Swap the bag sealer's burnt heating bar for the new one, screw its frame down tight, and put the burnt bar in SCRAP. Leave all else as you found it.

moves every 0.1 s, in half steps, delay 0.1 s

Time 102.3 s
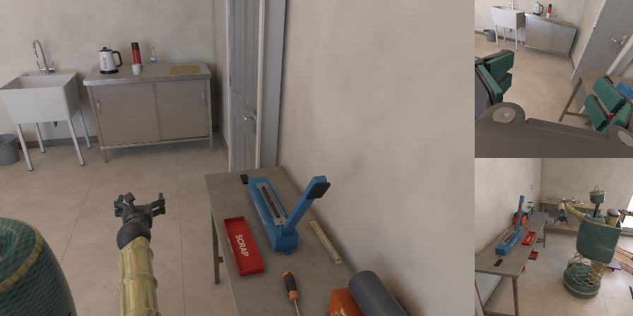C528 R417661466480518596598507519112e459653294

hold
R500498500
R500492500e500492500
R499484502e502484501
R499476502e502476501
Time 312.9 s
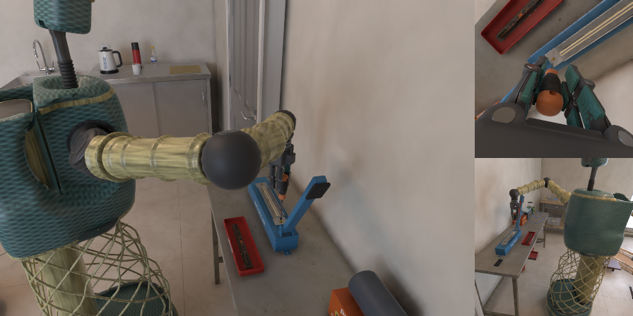C528 R533662494500600500554500584031e494577383

R498498487499400497500e494516485
R501500485499402497500e494518485
R502500488498404499500
R504500489498404499500
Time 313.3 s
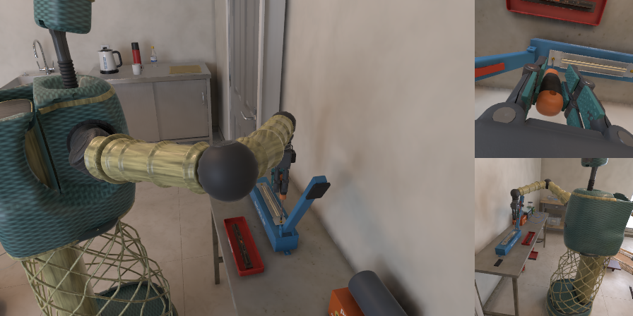C528 R533661491500600500481500598031e493581380

R508498490498404499500
R509498492501404498500e497516490
R510498495501404498500e498516493
R512500496499404497500e501508498
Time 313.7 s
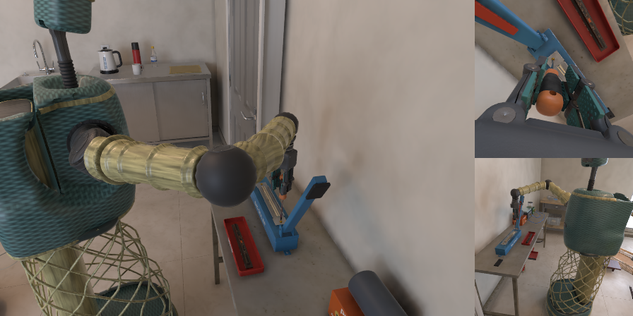C528 R535661489500600500420500560031e492583378

R515498501499402497500e503502503
R513498504500402500500e505504504
R511500504500404500500e505506504
R508500503501434498500
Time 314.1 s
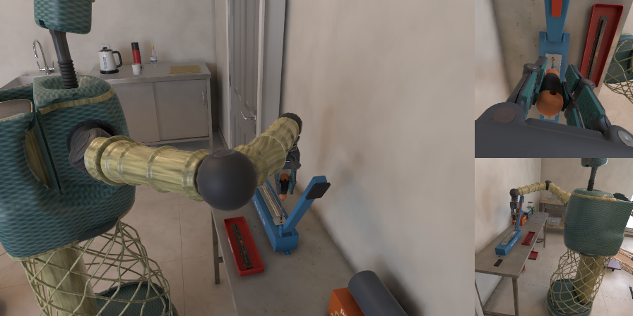C528 R538661489500600500400500490031e492584378

R504498501501474498500
R499496504
R499498504500498500500
hold
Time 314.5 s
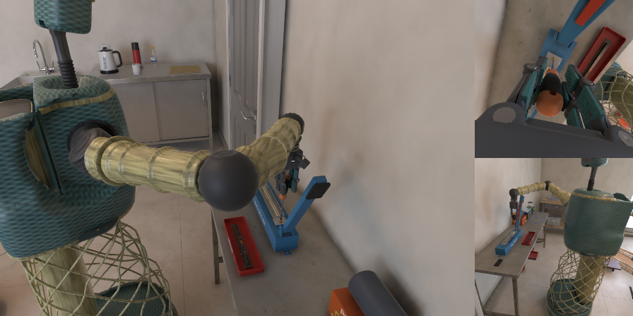C528 R539662489500600501408501461031e493584379

hold
R498504499
R499508497
R500510500
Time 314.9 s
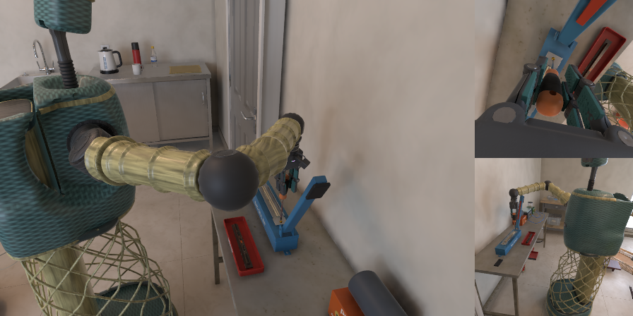C528 R539662489500600500408500460031e493584379

R497510501500508500500
R492506499500542500500
R487506500500578500500e497500497
R485504499501594503500e497502497
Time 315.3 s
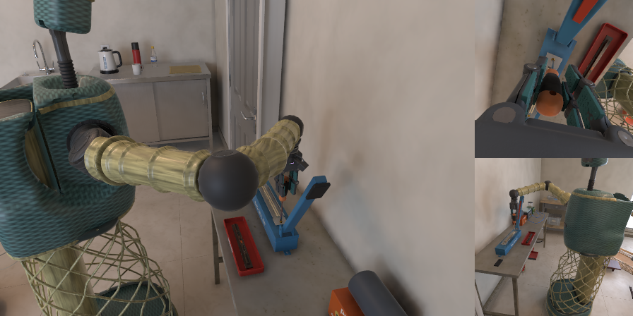C528 R539664489501600500404501473031e493584379

R485504501501598503500e497500497
R486504504501600503500e498496499
R485504506501600503500e501494504
R487504508501600503500e503496505
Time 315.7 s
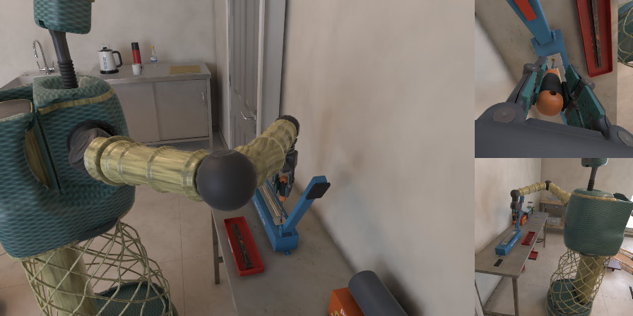C528 R536664489501600500410501544031e492584378

R490504511501598503500e504494508
R492504512501600503500e505490510
R492504512501596503500e504490508
R496504507502560501500e503496505
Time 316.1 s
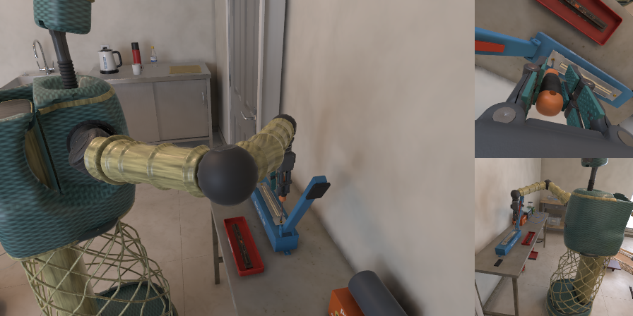C528 R533664491500600500463501593031e493582380

R497504501500524500500
hold
R500504500499506502500
hold
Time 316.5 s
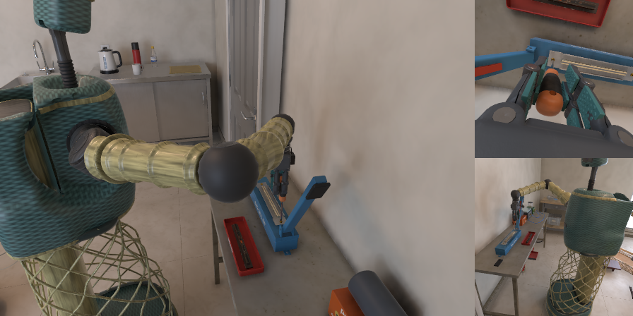C528 R533664492501600500487500599031e493581380

R499504502499510502500
R499504504499534502500
R497504508499560502500
R499504510499572502500e505492510
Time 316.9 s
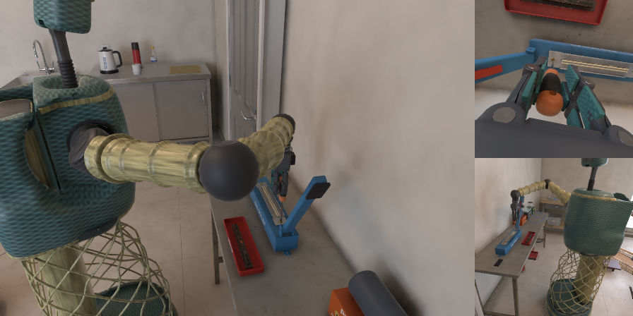C528 R533664492500600500497500600031e493580381

R499504508499568502500e505494510
R501504504502546501500e503498505
hold
hold
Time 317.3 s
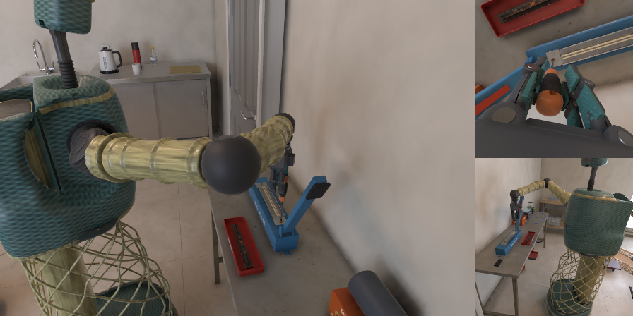C528 R533664494500600500537500593031e494578383

R499504502
R499502502
R497494501
R497482501500500500500
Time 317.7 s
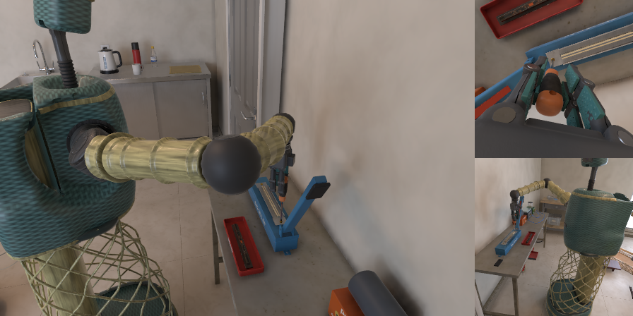C528 R533664494500600500538500593031e494578383

R496464501500464500500
R493448502500424500500e494498494
R491468508498404499500e500502500
R495490520499398497500e509496516
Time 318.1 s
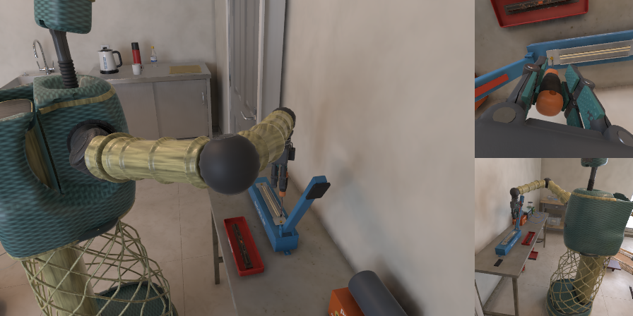C528 R533657494500600500510500600031e493578382

R499500534499396497500e517494525
R496500543500396500500e522492535
R493498551500398500500e526490542
R497496558501398498500e528486549
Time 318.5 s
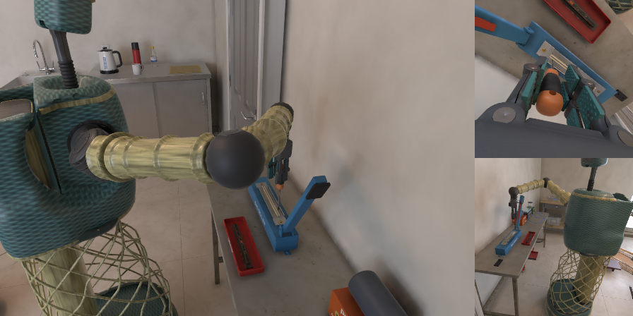C528 R532656500500600500436500577031e496576387

R498500567501396498500e533488560
R498500575501396498500e534490567
R496498581501398498500e534490573
R494498587501396498500e534492575
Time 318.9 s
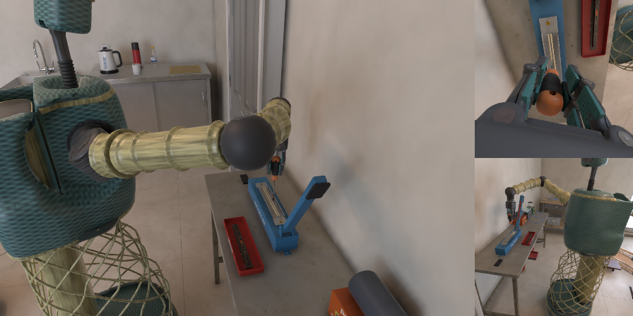C528 R532656515500600500400500509031e504573400

R493498589501396498500e533494579
R495498589501398498500e531498578
R494498587501396498500e528502575
R491500583501396498500e526506574
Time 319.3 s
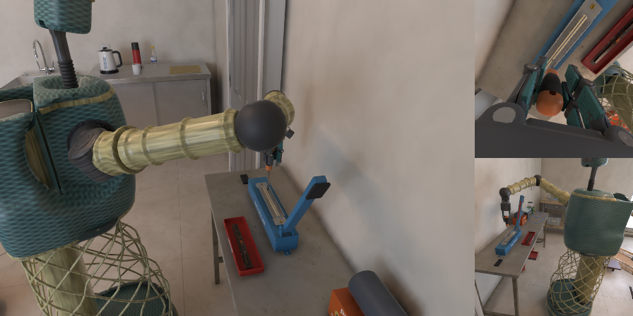C528 R530656534500600500424500435031e511572418

R488502578501398498500e522510571
R488504572501398498500e519512563
R487508563500396500500e517516556
R488512555500396500500e515520549
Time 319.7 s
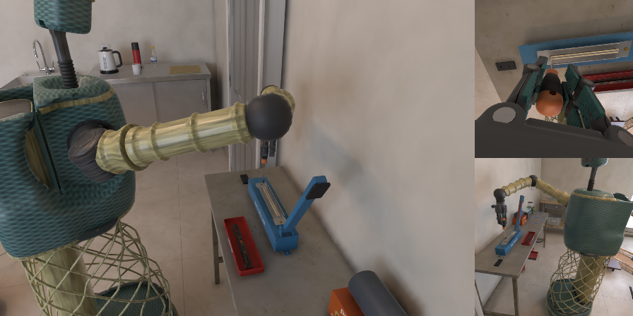C528 R528657552500600500493500400031e516574434

R488516542503396499500e512522534
R486520529502402501500e511524525
R490512516500438500500e506514513
R496504505500478500500
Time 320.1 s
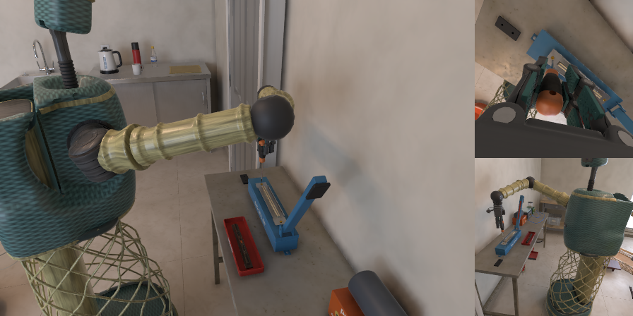C528 R525660561499600500565501424031e519578443

hold
hold
R500506500
R503514499
